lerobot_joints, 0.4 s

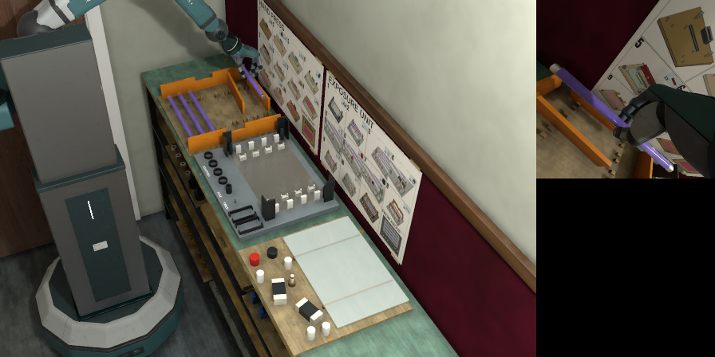R joints 90 57 89 -3 0, 76 -647 965, 0 0 -100, -1 -100 0, 11, tips 15 31 124, 21 57 125, 4 57 125. Torso joints 811. Base. Camera -1671 73 2225, 66 -30 -68, -41 -91 0
{"j1.pos": 90.2, "j2.pos": 57.0, "j3.pos": 89.2, "j4.pos": -3.1, "j5.pos": 0.3, "grip.pos": 11, "thumb_x.pos": 15.0, "thumb_y.pos": 31.3, "thumb_z.pos": 124.0, "index_x.pos": 20.7, "index_y.pos": 56.5, "index_z.pos": 125.0, "middle_x.pos": 3.9, "middle_y.pos": 57.1, "middle_z.pos": 125.1, "t1.pos": 811.2, "forward.pos": 0.0, "left.pos": 0.0, "turn_left.pos": 0.0}

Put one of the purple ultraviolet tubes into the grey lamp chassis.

{"j1.pos": 90.2, "j2.pos": 57.0, "j3.pos": 89.2, "j4.pos": -3.1, "j5.pos": 0.3, "grip.pos": 0, "thumb_x.pos": 16.0, "thumb_y.pos": 44.6, "thumb_z.pos": 120.5, "index_x.pos": 20.3, "index_y.pos": 48.8, "index_z.pos": 122.2, "middle_x.pos": 4.1, "middle_y.pos": 53.0, "middle_z.pos": 123.5, "t1.pos": 811.2, "forward.pos": -65.2, "left.pos": 0.0, "turn_left.pos": 0.0}
